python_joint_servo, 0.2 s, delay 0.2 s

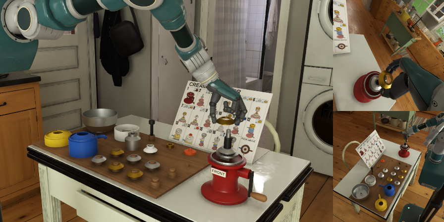R joints -4 108 -30 105 51 -48 100, 414 -566 1024, 2 -1 -100, 51 -86 2, 52, tips 15 12 125, 24 80 125, 6 80 125, -10 41 61, -21 40 55. Torso joints 815. Camera -517 -962 1329, 80 53 -27, 56 -83 2
arm.servo_j([-0.067, 1.878, -0.527, 1.840, 0.890, -0.836, 1.745])
arm.gripper.move(0.052)
arm.move_thumb(0.015, 0.012, 0.125)
arm.move_index(0.024, 0.080, 0.125)
arm.move_middle(0.006, 0.080, 0.125)
arm.move_ring(-0.010, 0.041, 0.061)
arm.move_little(-0.021, 0.040, 0.055)
torso.move(0.815)

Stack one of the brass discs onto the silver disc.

arm.servo_j([-0.080, 1.842, -0.526, 1.798, 0.864, -0.822, 1.731])
arm.gripper.move(0.037)
arm.move_thumb(0.015, 0.017, 0.124)
arm.move_index(0.023, 0.078, 0.125)
arm.move_middle(0.006, 0.077, 0.125)
arm.move_ring(-0.010, 0.042, 0.061)
arm.move_little(-0.021, 0.040, 0.056)
